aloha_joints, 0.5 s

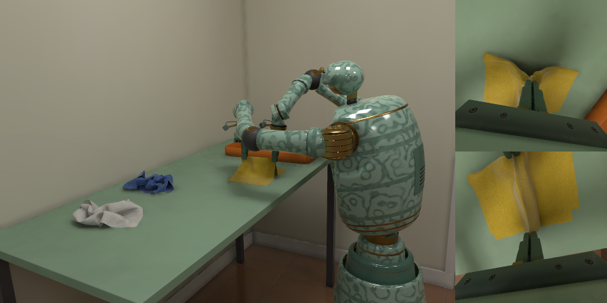R joints 139 6 -114 107 133 -77 112, 446 16 84, 14 -1 -99, 1 -100 1, 2. L joints 101 4 -71 64 128 -134 -70, 594 14 82, -1 0 -100, 5 -100 -1, 2. Torso joints 205. Base. Camera -294 1541 548, 52 -82 -24, -85 -53 -5
[1.761, 0.070, -1.244, 1.123, 2.234, -2.330, -1.216, 0.02, 2.429, 0.101, -1.982, 1.864, 2.323, -1.340, 1.948, 0.02, 0.205, 0.000, 0.000, 0.000]

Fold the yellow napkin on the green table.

[1.696, 0.071, -1.233, 1.126, 2.144, -2.286, -1.260, 0.00, 2.379, 0.085, -2.017, 1.873, 2.240, -1.290, 1.968, 0.05, 0.205, 0.000, 0.000, 0.000]
